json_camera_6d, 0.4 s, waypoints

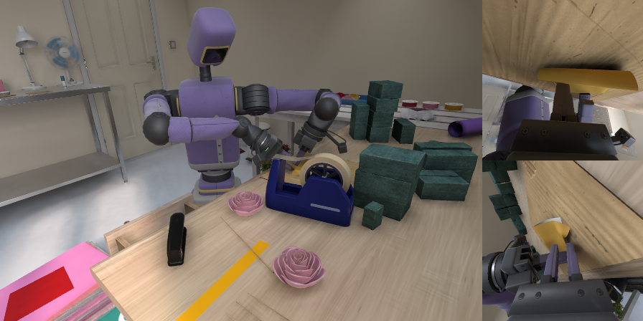R 143 7 789, 81 58 12, -57 72 39, 13. L 171 2 824, -36 81 47, -30 37 -88, 0. Camera 498, -5 -92 -38
{"right": {"position": [0.143, 0.007, 0.789], "rotation": [-0.136, 0.382, -0.914, -0.572, 0.723, 0.387], "gripper": 0.013}, "left": {"position": [0.171, 0.002, 0.824], "rotation": [0.883, 0.455, -0.110, -0.302, 0.375, -0.876], "gripper": 0.000}}

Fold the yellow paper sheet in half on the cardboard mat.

{"right": {"position": [0.143, 0.010, 0.787], "rotation": [-0.036, 0.372, -0.928, -0.594, 0.738, 0.319], "gripper": 0.013}, "left": {"position": [0.171, 0.003, 0.825], "rotation": [0.886, 0.450, -0.111, -0.300, 0.376, -0.877], "gripper": 0.000}}
